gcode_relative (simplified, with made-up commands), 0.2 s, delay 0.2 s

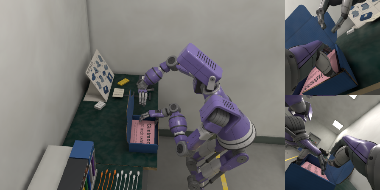R 494 -146 944, -5 83 -56, -3 56 83, 21, tips 15 29 124, 21 65 125, 4 65 125, -12 65 122. L 456 -87 841, 41 2 -91, -91 -3 -41, 96, tips 15 9 123, 21 -106 124, 4 -107 125, -12 -107 122. Base. Camera 452 1322 2065, 3 -82 -58, -100 -7 4

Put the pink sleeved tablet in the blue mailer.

T1 G91 G1 X0.0 Y0.0 Z0.0 A0.0 B0.0 C0.0 S21.2
T2 G91 G1 X-0.1 Y-0.9 Z-6.4 A-0.1 B0.5 C0.0 S96.0
